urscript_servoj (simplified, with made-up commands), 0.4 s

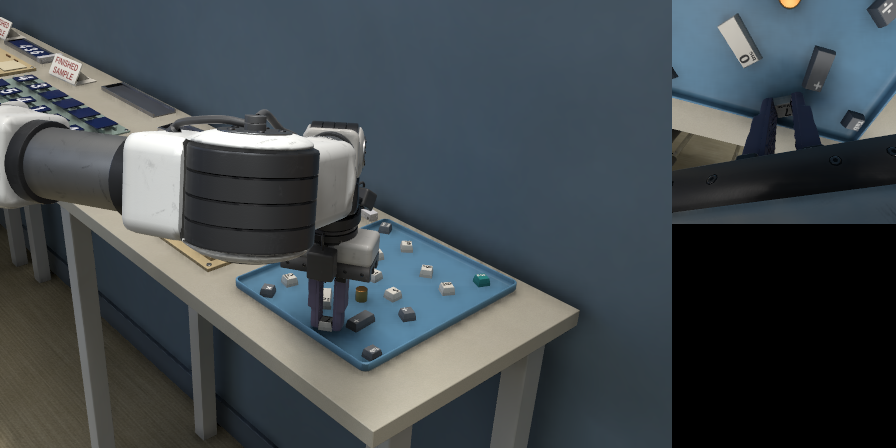R joints 64 98 -104 122 -91 74 12, 643 -33 22, 0 0 -100, 72 -69 0, 17. Torso joints 627. Base. Camera 225 -798 593, 43 78 -45, 88 -47 3
servoj([1.1111, 1.7072, -1.8219, 2.1332, -1.5850, 1.2896, 0.2025])
rq_move(215)
set_torso([0.627])
set_base([0.000, 0.000, 0.0000])

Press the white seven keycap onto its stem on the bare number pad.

servoj([1.0588, 1.7630, -1.7158, 2.1586, -1.4872, 1.3477, 0.0018])
rq_move(224)
